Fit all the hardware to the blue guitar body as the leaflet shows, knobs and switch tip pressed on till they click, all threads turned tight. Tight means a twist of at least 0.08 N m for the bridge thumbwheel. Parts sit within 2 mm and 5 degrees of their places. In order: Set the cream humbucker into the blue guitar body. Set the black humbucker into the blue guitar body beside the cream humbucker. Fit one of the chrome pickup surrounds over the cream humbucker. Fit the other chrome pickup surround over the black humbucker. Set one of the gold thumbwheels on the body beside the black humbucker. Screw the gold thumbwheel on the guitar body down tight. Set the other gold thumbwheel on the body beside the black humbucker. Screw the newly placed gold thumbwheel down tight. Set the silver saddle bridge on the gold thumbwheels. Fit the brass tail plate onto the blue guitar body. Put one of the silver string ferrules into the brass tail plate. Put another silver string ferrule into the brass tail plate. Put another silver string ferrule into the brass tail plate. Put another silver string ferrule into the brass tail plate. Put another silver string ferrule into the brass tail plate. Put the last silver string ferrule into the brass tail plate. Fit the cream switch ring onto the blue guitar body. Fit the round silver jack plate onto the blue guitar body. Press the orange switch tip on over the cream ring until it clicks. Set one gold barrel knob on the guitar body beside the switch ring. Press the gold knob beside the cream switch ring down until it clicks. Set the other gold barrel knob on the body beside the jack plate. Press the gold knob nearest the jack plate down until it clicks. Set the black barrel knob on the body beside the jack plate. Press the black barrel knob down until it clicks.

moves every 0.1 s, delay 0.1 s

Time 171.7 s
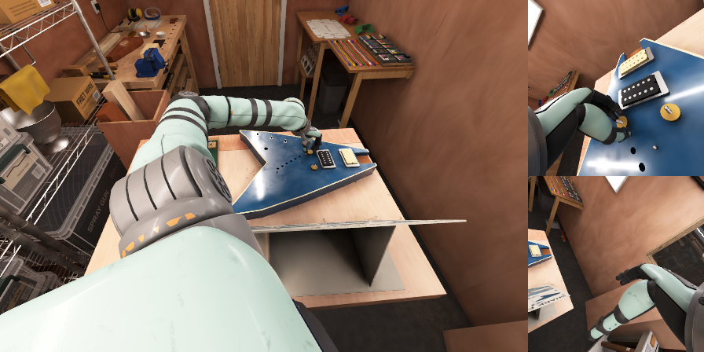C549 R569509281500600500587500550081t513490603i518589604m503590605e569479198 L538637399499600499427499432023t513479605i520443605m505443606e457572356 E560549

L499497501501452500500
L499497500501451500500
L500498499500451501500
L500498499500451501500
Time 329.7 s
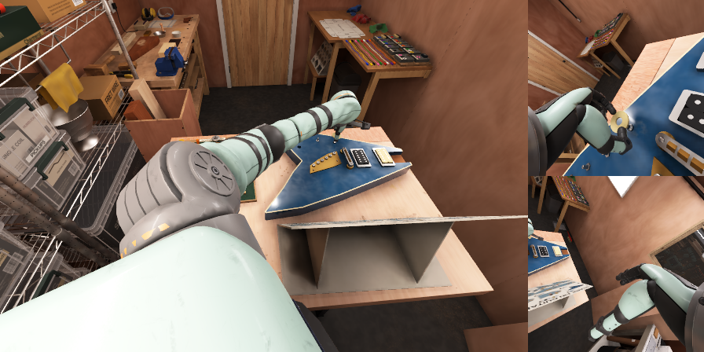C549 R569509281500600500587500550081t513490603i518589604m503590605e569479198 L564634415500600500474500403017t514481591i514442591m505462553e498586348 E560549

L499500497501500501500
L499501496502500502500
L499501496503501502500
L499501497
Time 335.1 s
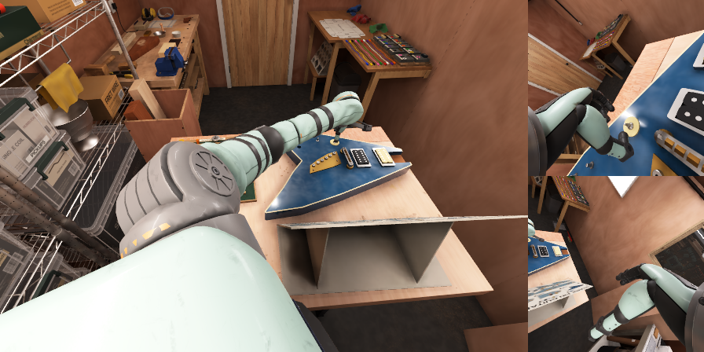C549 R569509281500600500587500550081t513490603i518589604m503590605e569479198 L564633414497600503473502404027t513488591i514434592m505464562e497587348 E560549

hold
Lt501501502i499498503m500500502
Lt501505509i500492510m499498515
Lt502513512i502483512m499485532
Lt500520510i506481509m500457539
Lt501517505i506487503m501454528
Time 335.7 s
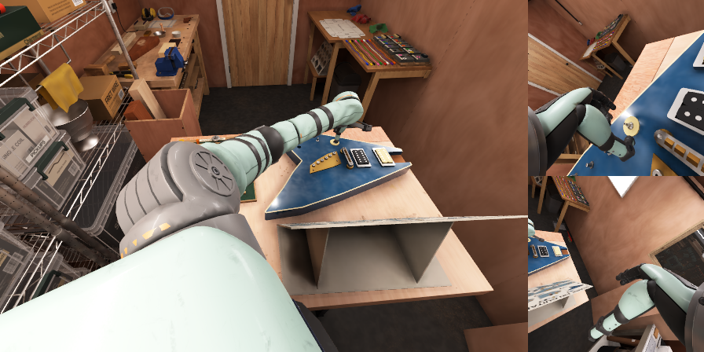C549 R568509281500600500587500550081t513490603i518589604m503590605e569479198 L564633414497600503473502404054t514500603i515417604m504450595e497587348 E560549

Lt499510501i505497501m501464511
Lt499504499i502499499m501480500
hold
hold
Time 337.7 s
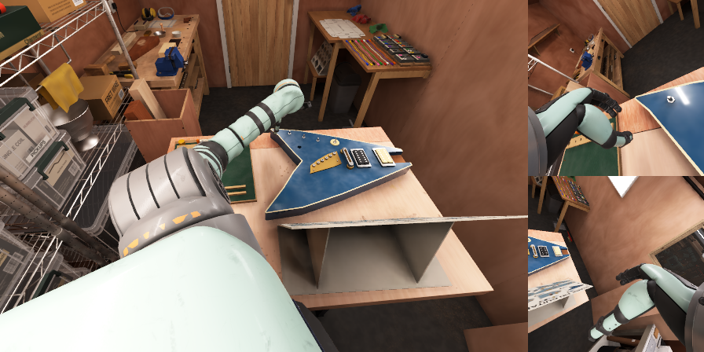C549 R569509281500600500587500550081t513490603i518589604m503590605e569479198 L499627418499600500557500418039t513486604i520434605m505434605e462596345 E560549

L454499501500482500500
L453499501500482500500
L454499501500482500500
L455499501500482501500
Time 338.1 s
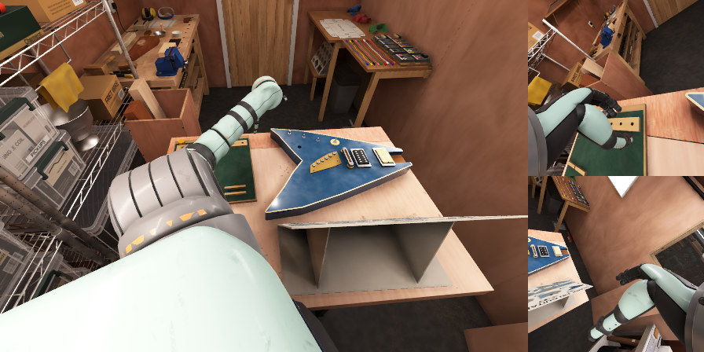C549 R569508281500600500587500550081t513490603i518589604m503590605e569479198 L479627419500600499577500436041t513487604i520434605m505434605e456597343 E560549

L454500501500482501500
L456499501501483500500e487495499
L457499501501484500500e487493500
L461500500501485500500e490493502
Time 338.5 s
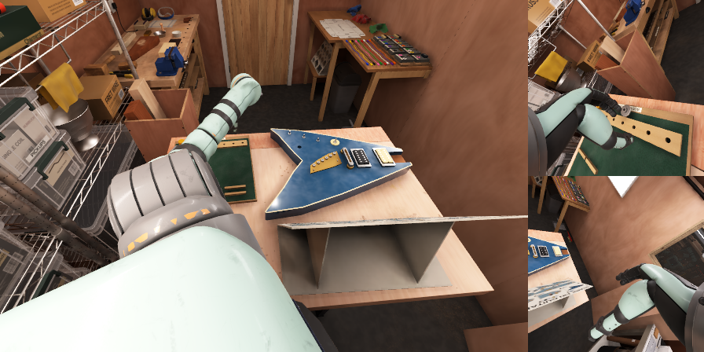C549 R569509281500600500587500550081t513490603i518589604m503590605e569479198 L459628420500600500591500459041t513487604i520434605m505434605e450595342 E560549

L467504500500487501500
L476508500500491501500
L485512499501494500500
L492512498
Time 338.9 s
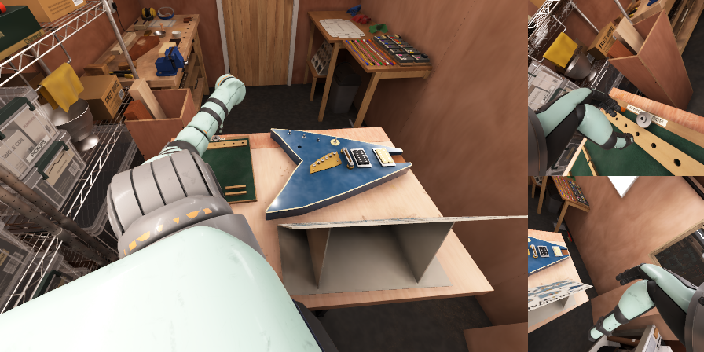C549 R569509281500600500587500550081t513490603i518589604m503590605e570479198 L449632421500600500596500473041t513487604i520434605m505434605e448594343 E560549

L498509498
L500504499
hold
hold
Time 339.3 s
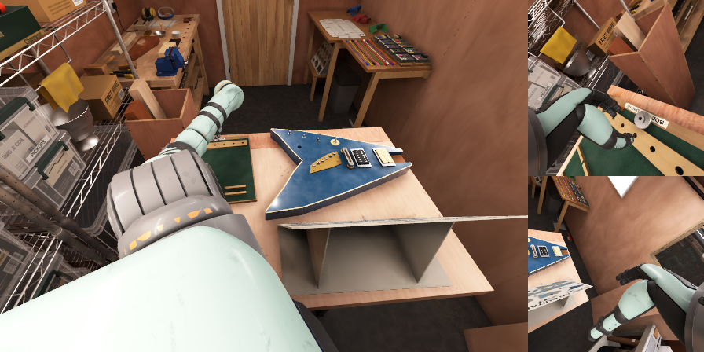C549 R569509281500600500587500550081t513490603i518589604m503590605e570479198 L448635421500600500596500473041t513487604i520434605m505434605e448594342 E560549

hold
L502498504500496500500
L503499508500493500500
L503503508500493500500
L503508507500494500500
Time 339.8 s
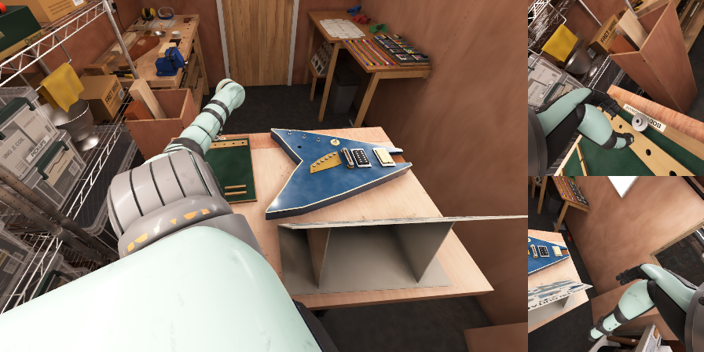C549 R569508281500600500587500550081t513490603i518589604m503590605e570479198 L449636424500600500598500480041t513487604i520434605m505434605e454591346 E560549

L502511505500496500500
L501510503500497500500
L500508501
L499507499
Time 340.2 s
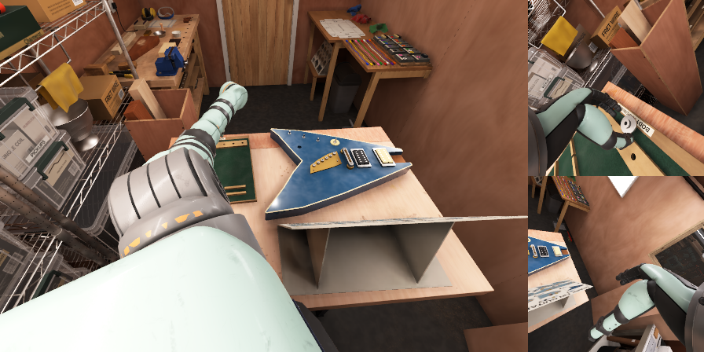C549 R569509281500600500587500550081t513490603i518589604m503590605e569479198 L449641426500600499599500486041t513487604i520434605m505434605e459589349 E560549

L499505498
L500503498
L500501498
hold
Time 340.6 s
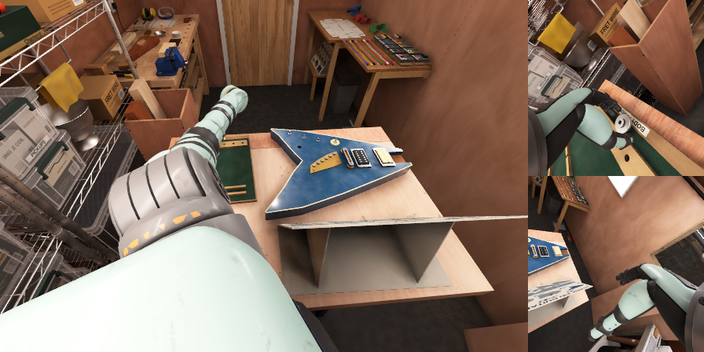C549 R569508281500600500587500550081t513490603i518589604m503590605e570479198 L449644426500600499599500486041t513487604i520434605m505434605e460589349 E560549

hold
Lt500497500i500503500m500503500
Lt500495500i500505500m500505500
Lm500505500
Lt500496500i500505500m500505500
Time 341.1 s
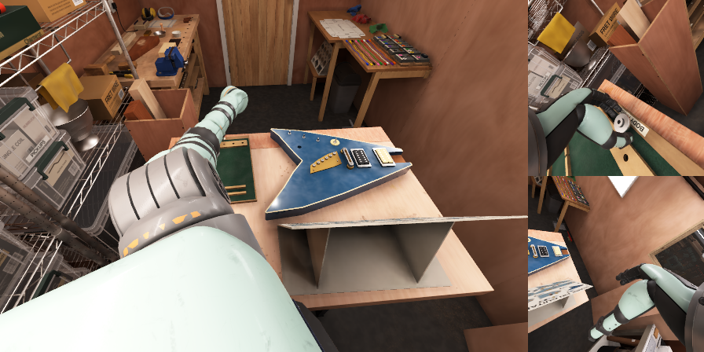C549 R569509281500600500587500550081t513490603i518589604m503590605e570479198 L449644426500600499599500486034t513484604i520437605m505437605e460589349 E560549

Lt500497500i500505500m500505500
Lt500497500m500505500
Lt500501500i500505500m500503500
Lt500499500i500501500m500501499
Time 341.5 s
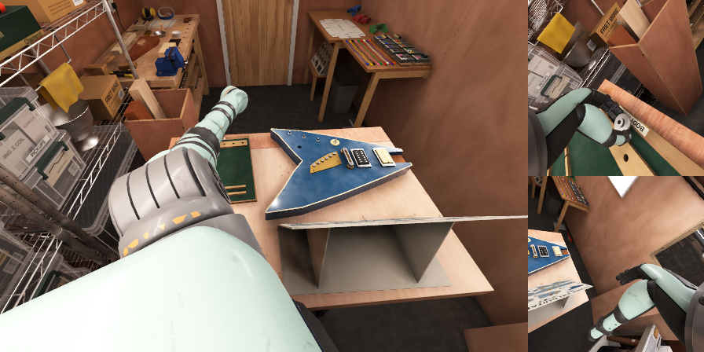C549 R569509281500600500587500550081t513490603i518589604m503590605e570479198 L449644426500600499599500486028t513482604i520442605m505442606e460589349 E560549

Lt500494499i500501499m500502498
Lt501489498i499502499m500504498
hold
Li499504499
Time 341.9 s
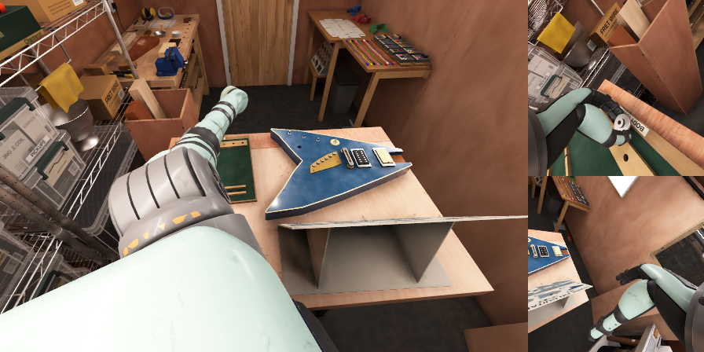C549 R569509281500600500587500550081t513490603i518589604m503590605e570479198 L449644426500600499599500486026t513481604i520442605m505442605e460589349 E560549

Lm500505499
L500495498
L500490498
L499479498
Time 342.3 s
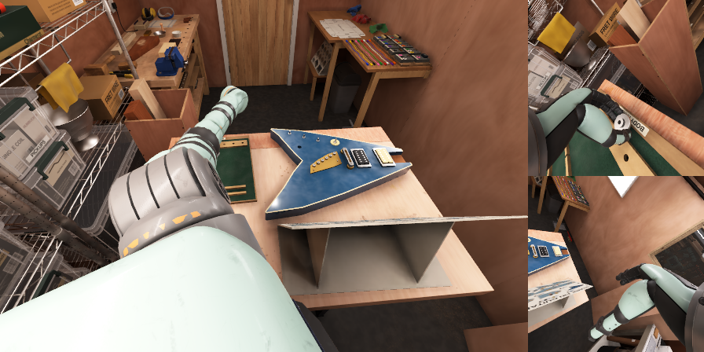C549 R569509281500600500587500550081t513490603i518589604m503590605e570479198 L449643426500600499599500486026t513481604i520443605m505443605e459589349 E560549

L501468498t500494499i500503500m500504499
L507463496500503500500t500497500i500503500
L514464494500507500500t500497500m500502500
L517476494500509500500t499502502i501501501m500502502
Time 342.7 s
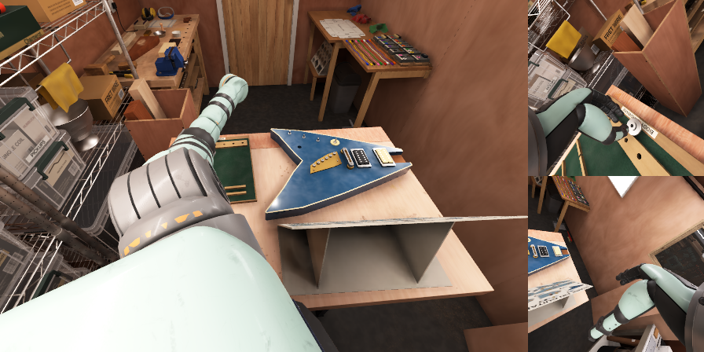C549 R569508281500600500587500550081t513490603i518589604m503590605e570479198 L452630426500600500598500482012t514472603i519448604m505448604e457590348 E560549

L511491496t499501502i501501501
Lt499500501i501502501m500503501
Lt500496500i500504500m500505500
Lt500495500i500505500m500506500
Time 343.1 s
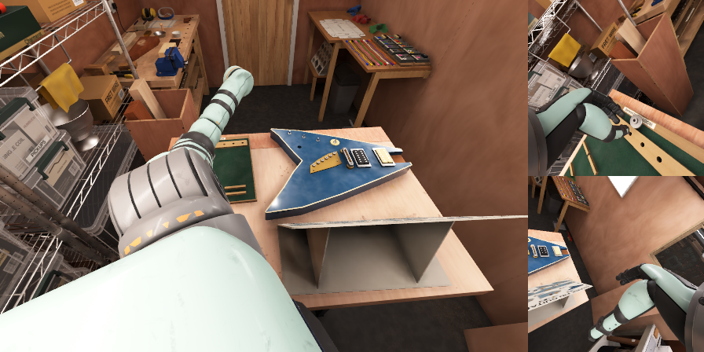C549 R569509281500600500587500550081t513490603i518589604m503590605e569479198 L455626425500600500597500476010t513473604i520449605m505451606e457591348 E560549

Li500505500m500506500
Lt500496500i500505500m500505500
L496499495t500505500i500495500m500492500
L485502490501501500500t500511500i500488500m500485500
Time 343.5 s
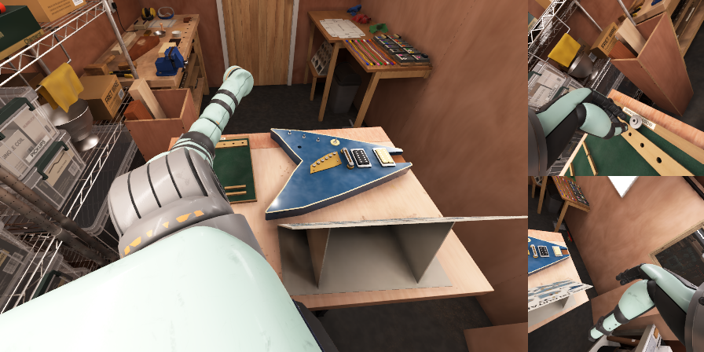C549 R569508281500600500587500550081t513490603i518589604m503590605e570479198 L455627425500600499597500476000t513468604i520455606m505457606e456591347 E560549

L479508488501502500500t500517500i500483500m500480500
L482514490500502500500t500515500i500484500m500484500
L489516494
L496514497
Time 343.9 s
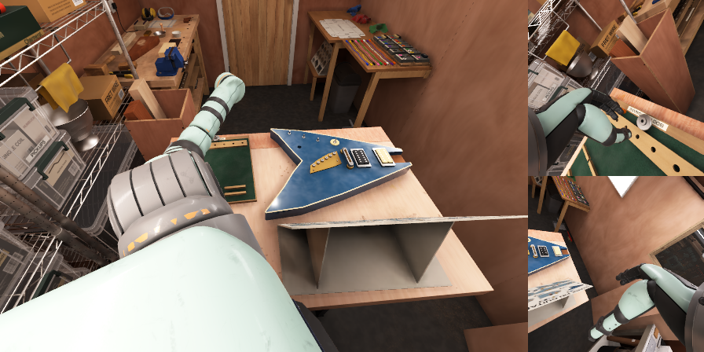C549 R569508281500600500587500550081t513490603i518589604m503590605e570479198 L448632421500600500597500474035t513484605i520437606m506437606e450594343 E560549

L500509498
hold
hold
hold
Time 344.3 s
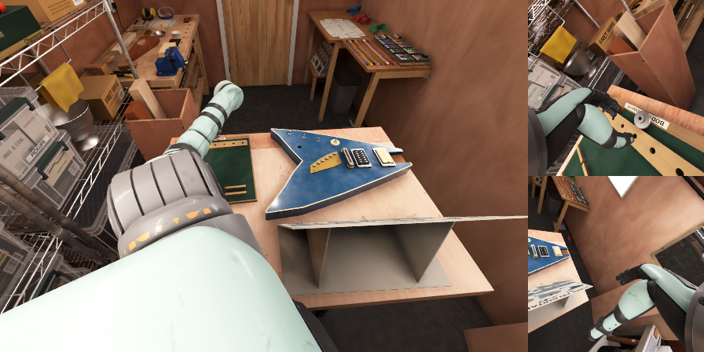C549 R569509281500600500587500550081t513490603i518589604m503590605e570479198 L447636421500600500597500474041t513487604i520434605m506434606e449595342 E560549

hold
L501498504500497500500
L503499509500494500500
L503504509500493500500
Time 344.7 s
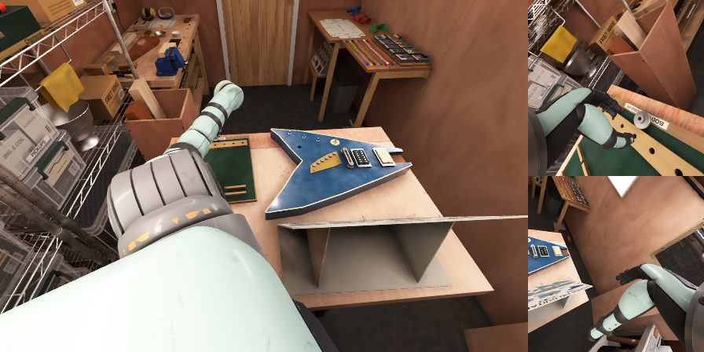C549 R569508281500600500587500550081t513490603i518589604m503590605e570479198 L448636423500600500597500477041t513487604i520434605m506434606e453593345 E560549

L503509507500494500500
L502510505501496500500
L501510503501497500500
L500509500
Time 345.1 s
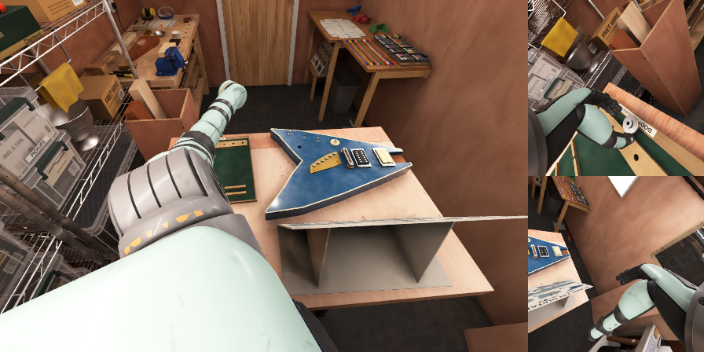C549 R569509281500600500587500550081t513490603i518589604m503590605e569479197 L449640426500600500599500485041t513487604i520434605m506434606e459590348 E560549

L499507498
L499505498
L500503498
L500501498
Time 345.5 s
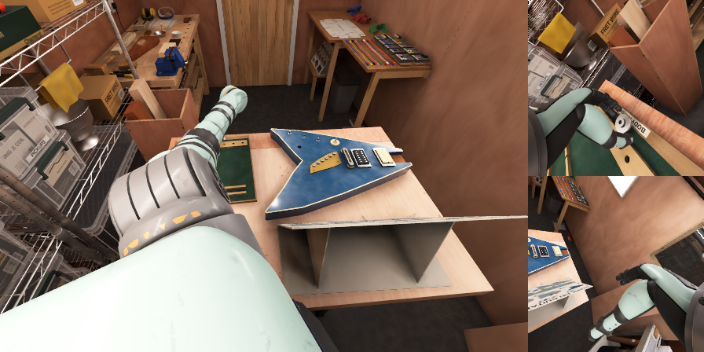C549 R569508281500600500587500550081t513490603i518589604m503590605e570479198 L449644426500600500599500486041t513487604i520434605m506434606e460589349 E560549

hold
hold
hold
Lt500497500i500503500m500504500
Lt500494500i500505500m500506500
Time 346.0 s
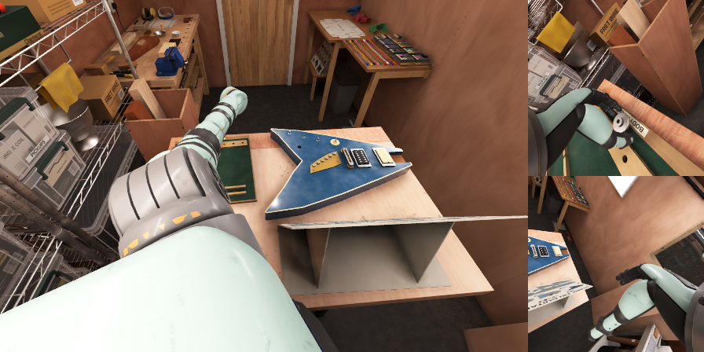C549 R569509281500600500587500550081t513490603i518589604m503590605e570479198 L449645426500600500599500486040t513487604i520434605m506435606e460589349 E560549

Li500506500
Lt500495500i500506500m500506500
Lt500496500i500506500m500506500
Lt500496500i500506500m500506500
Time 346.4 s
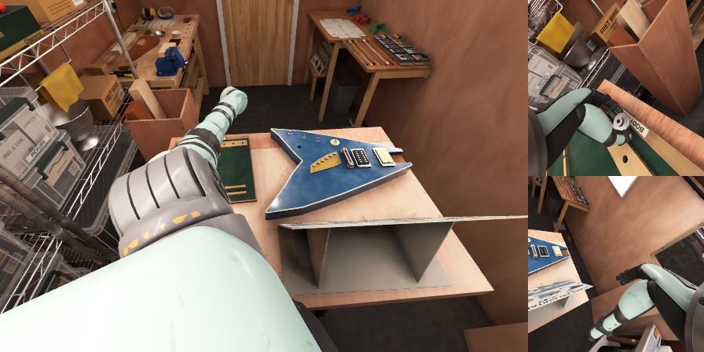C549 R569509281500600500587500550081t513490603i518589604m503590605e570479198 L449645426500600500599500486028t513482605i520441606m506442606e460589349 E560549

Lt500499500i499501500m500502499
Lt500494499i499502499m500502498
Lt501490498i499503499m500504498
Lt501489498i499504499
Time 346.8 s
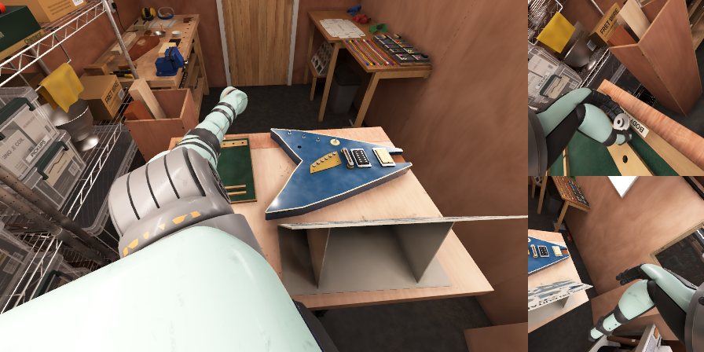C549 R569509281500600500587500550081t513490603i518589604m503590605e570479198 L449645426500600500599500486027t513481605i520443605m506443605e460589349 E560549

Lt501489498i500505499m500506499
hold
Lt500490498
L500495498i499505499
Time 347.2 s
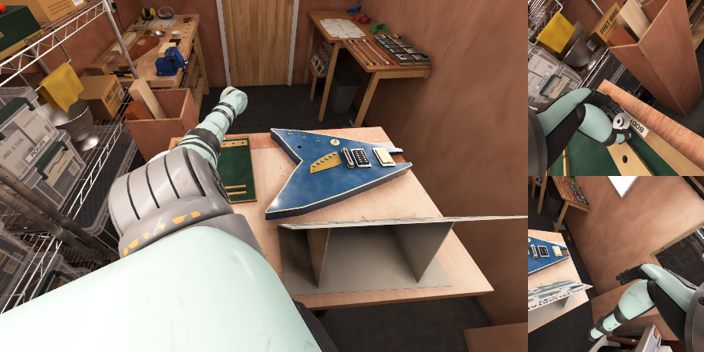C549 R569509281500600500587500550081t513490603i518589604m503590605e570479198 L449645426500600500599500486019t513476604i520445605m506446605e460589349 E560549

L500490498t500493498i499505499m499505498
L500479498
L501468498t500494499m500504499
L506462497500503500500t500495499i500503500m500502500
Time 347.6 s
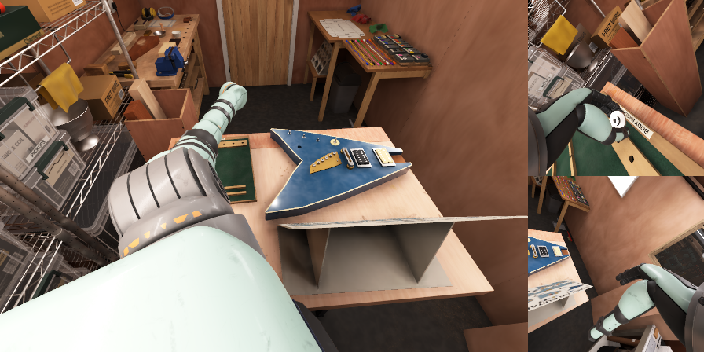C549 R569509281500600500587500550081t513490603i518589604m503590605e570479198 L449637426500600500599500486018t513477604i520446605m505447605e458589348 E560549

L513464495500507500500t501494499e493501498
L525474492500512500500t501492498i499503499m500503499
L535486490500516500500i499504499
L539493490500518500500t501491498i499505499m500505499
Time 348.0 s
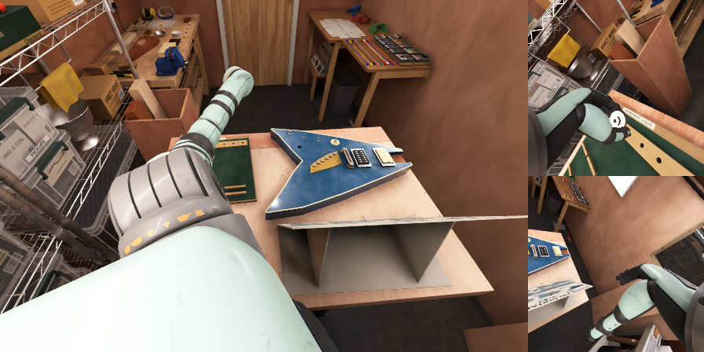C549 R569508281500600500587500550081t513490603i518589604m503590605e570479198 L460626424500600501595500469018t513477604i520446605m505447605e457593346 E560549

L540496490499519500500
L539497490499519500500
L539497490500519499500e501505496
L539498489500519499500e501504497
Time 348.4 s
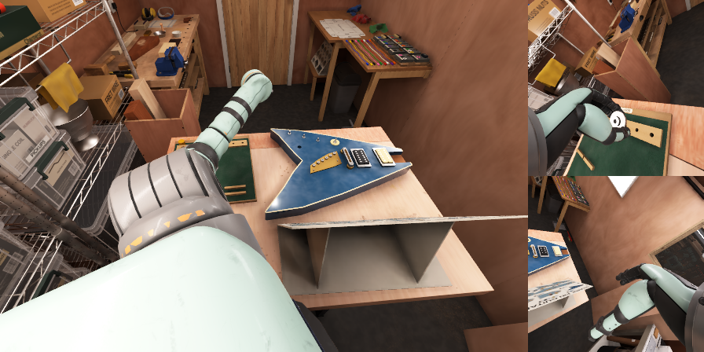C549 R569509281500600500587500550081t513490603i518589604m503590605e569479198 L477625420500600500582500443017t513477604i520447605m505448606e458597344 E560549

L538497489500518499500e503503499
L538498490500518499500
L539498490500519500500
L539498490500519500500
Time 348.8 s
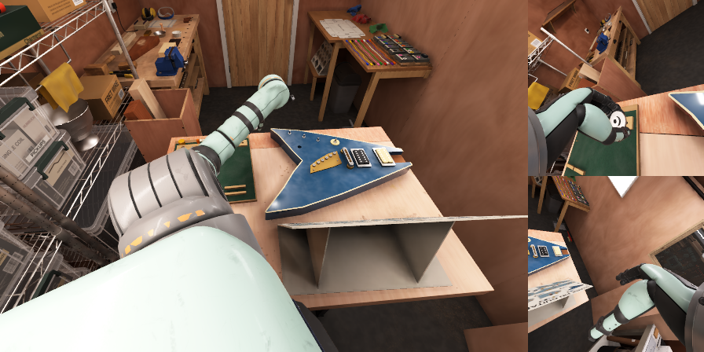C549 R569508281500600500587500550081t513490603i518589604m503590605e569479198 L494625416500600500563501422017t513477604i520447605m505448606e461598343 E560549

L538499490500518499500
L538499490499518499500
L539499490499519499500
L538499490500519499500
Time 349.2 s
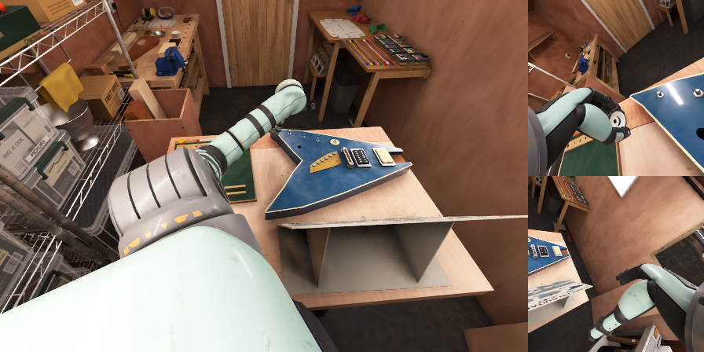C549 R569508281500600500587500550081t513490603i518589604m503590605e569479198 L512625413500600500539500408017t513477604i520447605m505448606e464598344 E560549

L537499490500518499500e507495504
L533502491500516499500
L528505492500514499500
L521511493500510499500
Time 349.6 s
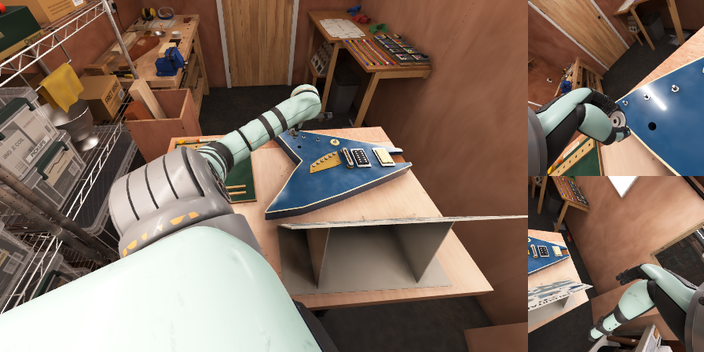C549 R569509281500600500587500550081t513490603i518589604m503590605e569479198 L526627409500600500514500401017t513477604i520447605m505448606e468597345 E560549

L513515495500507500500
L506514497t500492498m500503498
L501510499t500493498i500503499
L500504499m500503499
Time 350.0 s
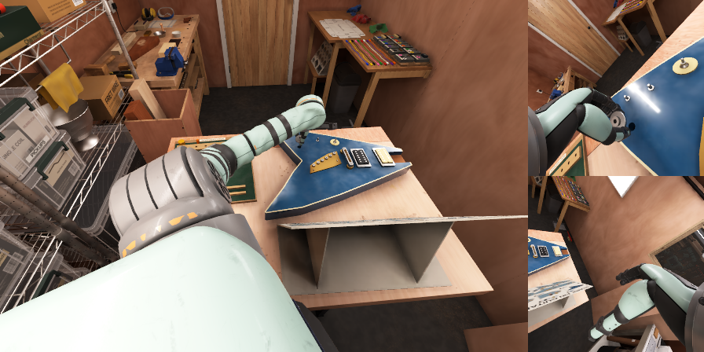C549 R569509281500600500587500550081t513490603i518589604m503590605e569479198 L530634408500600499508500400018t513477604i520447605m505447605e469598345 E560549

Lt500493499
L499498498
hold
hold
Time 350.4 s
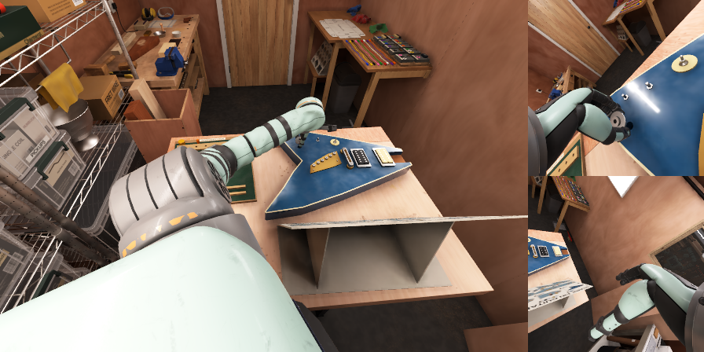C549 R569509281500600500587500550081t513490603i518589604m503590605e569479198 L530634408500600500508500400018t513477605i521447605m505447605e469598344 E560549

L500499499
L500501499
L500502499
L500503498
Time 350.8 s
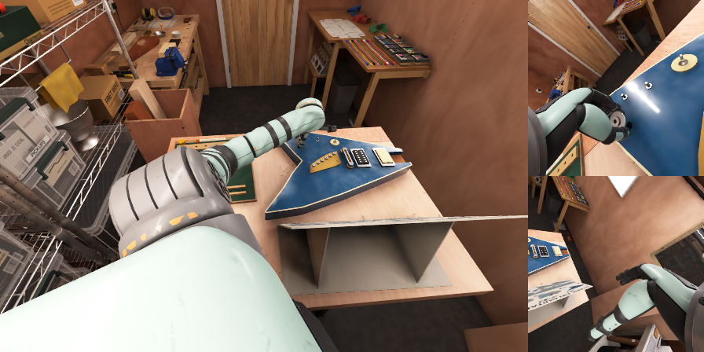C549 R569509281500600500587500550081t513490603i518589604m503590605e569479198 L530635409500600500508500400018t513477605i521447605m505447605e469599344 E560549

L500502498
hold
L500500498
L500500498
